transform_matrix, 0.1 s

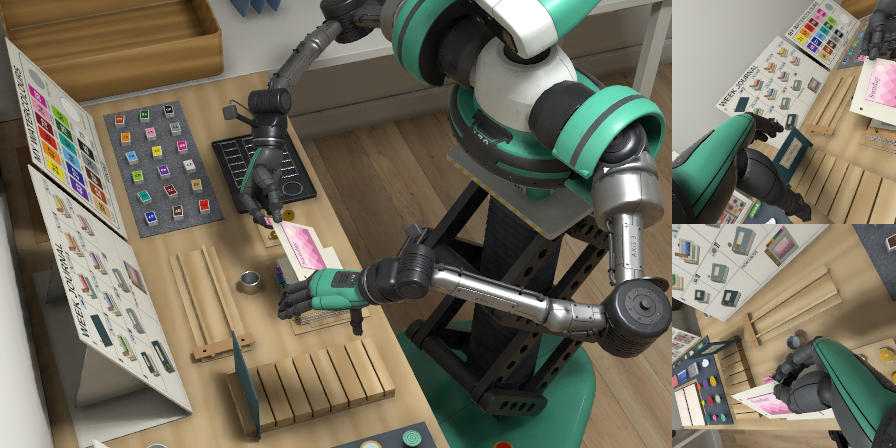R 438 -191 143, 18 95 -25, 54 -30 -79, 0, tips 15 41 124, 24 53 125, 7 53 124, -10 42 56, -22 42 51. L 539 90 206, 12 -19 -98, -56 80 -22, 96, tips 15 12 123, 21 -106 124, 4 -106 125, -13 -107 122, -28 -104 102. Base. Camera 1242 1022 1553, -44 -56 -70, -79 61 1
right matrix: 0.826 0.535 0.177 0.438 -0.008 -0.303 0.953 -0.191 0.564 -0.788 -0.246 0.143; gripper: 0.000; thumb: 0.015 0.041 0.124; index: 0.024 0.053 0.125; middle: 0.007 0.053 0.124; ring: -0.010 0.042 0.056; little: -0.022 0.042 0.051
left matrix: -0.817 -0.564 0.117 0.539 -0.576 0.796 -0.187 0.090 0.012 -0.221 -0.975 0.206; gripper: 0.096; thumb: 0.015 0.012 0.123; index: 0.021 -0.106 0.124; middle: 0.004 -0.106 0.125; ring: -0.013 -0.107 0.122; little: -0.028 -0.104 0.102
base: 0.000 0.000 0.000

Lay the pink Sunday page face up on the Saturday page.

right matrix: 0.924 0.350 0.156 0.430 -0.067 -0.252 0.965 -0.191 0.377 -0.902 -0.209 0.124; thumb: 0.017 0.059 0.117; index: 0.022 0.043 0.121; middle: 0.006 0.046 0.121; ring: -0.011 0.042 0.057; little: -0.021 0.041 0.052
